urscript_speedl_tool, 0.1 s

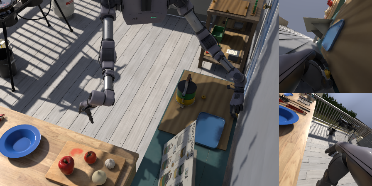R -301 1360 1154, -1 99 -13, -65 9 76, 96, tips 15 -12 123, 26 105 124, 5 106 125, -16 106 122, -40 102 103. L 627 1479 1279, 23 88 -42, 58 22 78, 40, tips 15 -20 125, 23 -74 125, 5 -74 125, -11 -40 66, -27 -38 59. Base. Camera 1500, 0 71 70, 100 -1 0

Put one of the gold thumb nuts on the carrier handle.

speedl(in_tool([0.000, 0.000, 0.000, 0.00, 0.00, 0.00]), a=5) # right
rq_move(0) # right
set_thumb([0.000, 0.000, 0.000]) # right
set_index([0.000, 0.000, 0.000]) # right
set_middle([0.000, 0.000, 0.000]) # right
set_ring([0.000, 0.000, 0.000]) # right
set_little([0.000, 0.000, 0.000]) # right
speedl(in_tool([0.000, 0.000, 0.000, 0.00, 0.00, 0.00]), a=5) # left
rq_move(155) # left
set_thumb([-0.001, -0.022, 0.000]) # left
set_index([0.005, 0.009, 0.000]) # left
set_middle([0.000, 0.015, 0.000]) # left
set_ring([0.000, 0.000, 0.000]) # left
set_little([0.000, 0.000, 0.000]) # left
set_base([0.000, 0.000, 0.00])
